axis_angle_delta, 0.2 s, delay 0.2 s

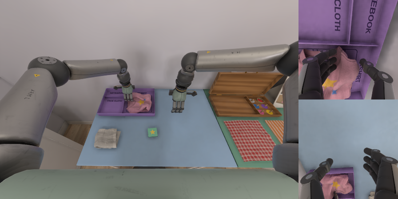R 508 -170 909, 0 1 -100, -100 1 0, 79, tips 0 -49 145, 23 48 147, 0 48 147, -23 48 146. L 661 155 825, 18 0 -98, 98 -1 18, 59, tips 0 39 145, 23 -38 147, 0 -37 146, -23 -38 146. Base. Head 0 52. Camera 132 0 1444, 62 0 -79, 0 -100 0

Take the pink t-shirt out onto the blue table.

right position: 0.0 0.0 0.0; gripper: 8.0; thumb: 0.0 0.0 0.0; index: 0.0 0.0 0.0; middle: 0.0 0.0 0.0; ring: 0.0 0.0 0.0
left position: 0.0 0.0 0.0; gripper: 4.4; thumb: 0.0 -0.8 0.0; index: 0.0 0.8 0.0; middle: 0.0 0.8 0.0; ring: 0.0 0.8 0.0
base: 0.0 0.0 0.0
